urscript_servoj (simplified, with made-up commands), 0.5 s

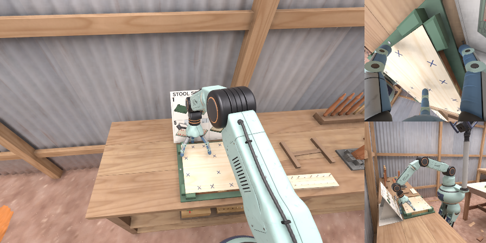R joints -9 61 70 3 69 67, 502 96 830, -42 0 -91, 45 -87 -21, 142, tips 0 -82 146, 71 40 147, -71 41 146. Torso joints 313. Base. Head -5 48. Camera 47 203 1564, 67 -6 -74, -9 -100 0
servoj([-0.1537, 1.0712, 1.2131, 0.0549, 1.2061, 1.1759])
rq_move(0)
set_thumb([0.000, -0.082, 0.146])
set_index([0.071, 0.040, 0.147])
set_middle([-0.071, 0.041, 0.146])
set_torso([0.313])
set_base([0.000, 0.000, 0.0000])
set_head([-0.0860, 0.8386])

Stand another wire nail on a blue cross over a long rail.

servoj([-0.2172, 1.0968, 1.1616, 0.0785, 1.2322, 1.2266])
set_thumb([0.000, -0.081, 0.147])
set_index([0.072, 0.040, 0.147])
set_base([0.000, 0.000, -0.0001])
